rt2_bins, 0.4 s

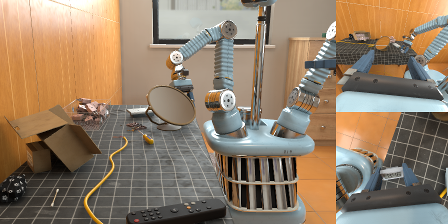R 196 -377 30, 41 23 -88, 49 -87 0, 56. L 393 76 235, -11 -99 -7, -99 12 -9, 94. Camera 1548 -466 326, -97 1 -23, 0 100 0

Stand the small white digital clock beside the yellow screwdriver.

0 158 123 186 127 127 118 131 128 128 128 128 128 128 0
